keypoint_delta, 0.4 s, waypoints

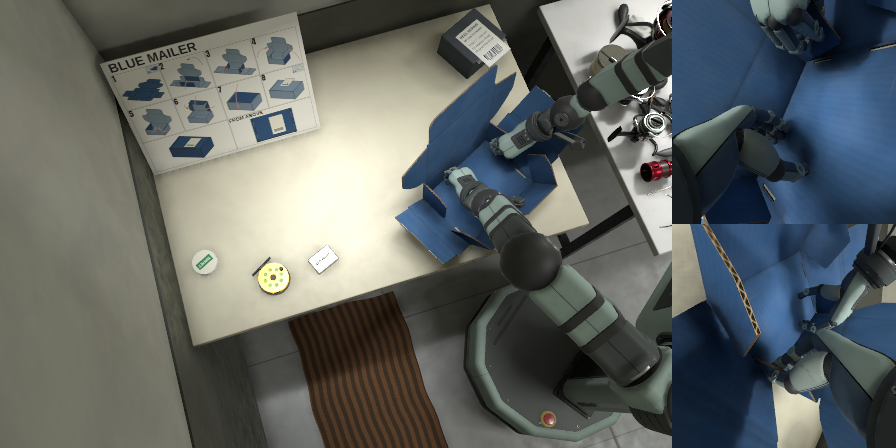R 392 1246 560, -5 90 43, -78 23 -58, 0, tips 13 30 104, 17 39 105, 4 42 104, -11 43 101. L 289 1277 459, 1 100 0, 29 0 -96, 46, tips 12 -7 104, 18 -66 105, 4 -66 104, -10 -68 102. Base. Camera 1291, -1 96 28, 100 1 0

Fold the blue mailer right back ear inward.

R502507504509498502502501497t503527487i498484492m499496498r501497500 L500502497494500509500501487t501490500i499501500m500500500r500500500
